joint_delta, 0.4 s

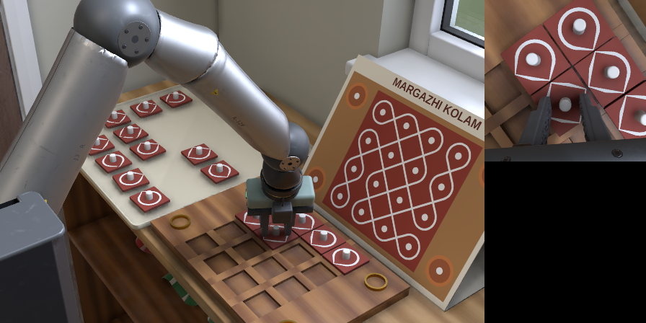R joints 88 31 -3 111 29 34 -83, 91 -512 43, 24 -14 -96, -51 -86 0, 31. Torso joints 458. Camera -678 102 851, 68 -48 -56, -58 -82 0

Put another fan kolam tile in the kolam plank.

R426479474469445542573500
